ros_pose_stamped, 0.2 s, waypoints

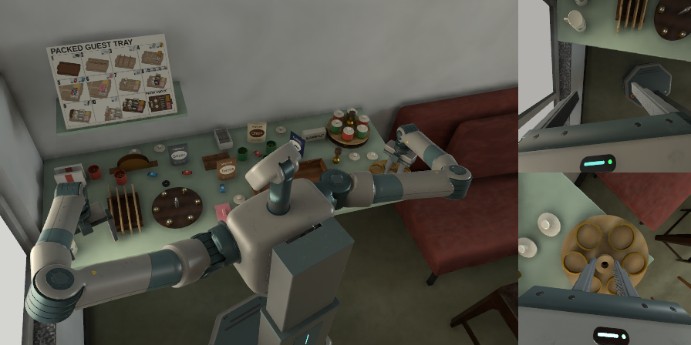R 206 -751 38, 0 0 -100, -97 -26 0, 40. L 344 493 291, 0 0 -100, 0 -100 0, 128. Base. Camera -576 509 1558, 54 -38 -75, -54 -84 4
right_pose: {position: {x: 0.2062, y: -0.7513, z: 0.0377}, orientation: {x: 0.793, y: -0.609, z: 0.002, w: 0.001}}
right_gripper: {position: 0.0403}
left_pose: {position: {x: 0.3442, y: 0.4930, z: 0.2907}, orientation: {x: 1.000, y: 0.000, z: -0.001, w: 0.000}}
left_gripper: {position: 0.1280}
base: {forward: 0.0000, left: 0.0000, turn_left: 0.000}

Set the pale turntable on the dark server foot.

right_pose: {position: {x: 0.2073, y: -0.7509, z: 0.0488}, orientation: {x: 0.798, y: -0.603, z: 0.000, w: 0.000}}
right_gripper: {position: 0.0304}
left_pose: {position: {x: 0.3442, y: 0.4932, z: 0.2906}, orientation: {x: 1.000, y: 0.000, z: 0.000, w: 0.001}}
base: {forward: -0.0002, left: 0.0007, turn_left: 0.001}
